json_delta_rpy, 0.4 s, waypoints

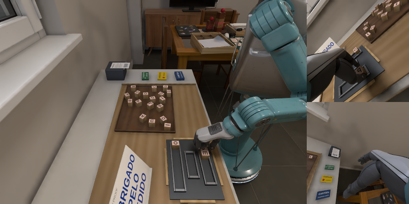R 477 74 448, 0 0 -100, 100 0 0, 96, tips 15 -12 123, 21 106 124, 4 106 125. L 121 529 44, 0 -1 -100, -85 -53 0, 12, tips 15 -27 124, 15 -63 125, 6 -45 62. Base. Camera 83 921 555, 42 -65 -64, -84 -54 -1

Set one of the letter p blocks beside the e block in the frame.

{"right": {"position": {"x": -0.3, "y": -0.1, "z": -0.1}}, "left": {"position": {"x": 0.0, "y": -0.1, "z": -0.5}, "grip": 0.18, "thumb": {"thumb_x": -0.1, "thumb_y": 4.2, "thumb_z": 0.2}, "index": {"index_x": -0.1, "index_y": -4.1, "index_z": 0.2}, "middle": {"middle_x": 0.0, "middle_y": 0.0, "middle_z": -0.1}}, "base": {"forward": -0.1, "left": 0.0, "turn_left": 0.0}}
